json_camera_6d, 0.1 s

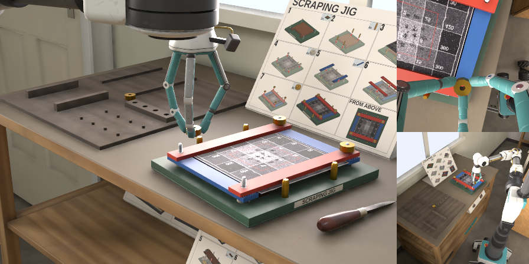R -9 -6 1142, -1 93 36, -93 13 -35, 21, tips 0 -17 199, 14 9 199, -14 9 199. Base. Camera 508, 0 -93 -36
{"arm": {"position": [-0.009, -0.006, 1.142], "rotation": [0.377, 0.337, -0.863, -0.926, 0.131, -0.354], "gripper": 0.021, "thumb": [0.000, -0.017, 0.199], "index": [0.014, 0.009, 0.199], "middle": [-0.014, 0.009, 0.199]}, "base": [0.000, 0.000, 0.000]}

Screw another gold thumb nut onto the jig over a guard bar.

{"arm": {"position": [0.032, 0.014, 1.088], "rotation": [0.618, 0.284, -0.733, -0.786, 0.223, -0.577], "gripper": 0.006, "thumb": [0.000, 0.002, 0.193], "index": [-0.008, -0.005, 0.190], "middle": [0.007, -0.006, 0.190]}, "base": [0.000, 0.000, 0.000]}
